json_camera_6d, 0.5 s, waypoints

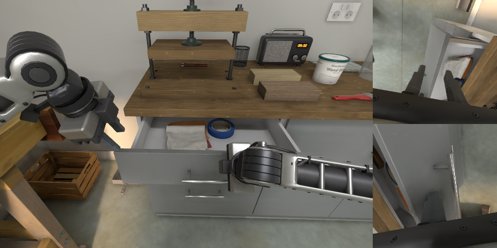R 120 125 522, -5 24 97, -2 97 -25, 0. L -159 30 415, 18 54 82, 3 -84 54, 38. Base. Head 0 35. Camera 473, 0 -82 -57
{"right": {"position": [0.120, 0.125, 0.522], "rotation": [0.998, 0.032, 0.046, -0.019, 0.969, -0.245], "gripper": 0.000}, "left": {"position": [-0.159, 0.030, 0.415], "rotation": [-0.983, 0.077, 0.166, 0.026, -0.838, 0.544], "gripper": 0.038}, "base": [0.000, 0.000, 0.000], "head": [0.002, 0.611]}

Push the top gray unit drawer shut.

{"right": {"position": [0.122, 0.094, 0.565], "rotation": [0.998, 0.025, 0.050, -0.018, 0.992, -0.126], "gripper": 0.000}, "left": {"position": [-0.159, 0.030, 0.415], "rotation": [-0.983, 0.078, 0.166, 0.026, -0.838, 0.545], "gripper": 0.038}, "base": [0.000, 0.000, 0.000], "head": [0.000, 0.617]}
